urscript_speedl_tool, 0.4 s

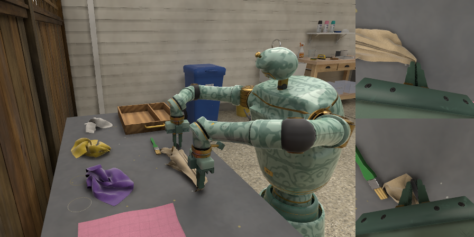R -3 534 1123, 1 100 -1, 98 -1 22, 14. L 80 521 771, 0 100 1, 32 1 -95, 2. Base. Camera 563, 0 33 94, 100 0 0

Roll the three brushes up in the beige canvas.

speedl(in_tool([0.001, -0.001, 0.001, 0.00, 0.00, 0.00]), a=5) # right
rq_move(237) # right
speedl(in_tool([0.000, 0.000, 0.000, 0.00, 0.00, 0.00]), a=5) # left
rq_move(248) # left
set_base([0.000, 0.000, 0.000])
